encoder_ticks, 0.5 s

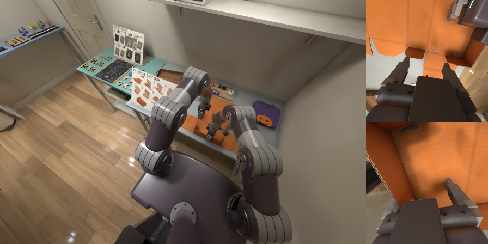R joints -31 63 21 70 2 26 -61, 436 44 16, -3 0 -100, 100 1 -3, 93. L joints -3 46 27 73 0 29 -87, 525 166 110, 6 0 -100, -100 0 -6, 84. Torso joints 796. Base. Camera -4 33 856, 45 25 -86, 49 -87 0
1694,2770,2290,2850,2075,2346,1351,93,2015,2575,2358,2883,2043,2382,1061,84,796,0,0,2048

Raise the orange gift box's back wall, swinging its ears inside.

1700,2803,2276,2819,2096,2381,1327,94,2018,2767,2317,2716,2041,2359,1059,84,795,0,0,2048
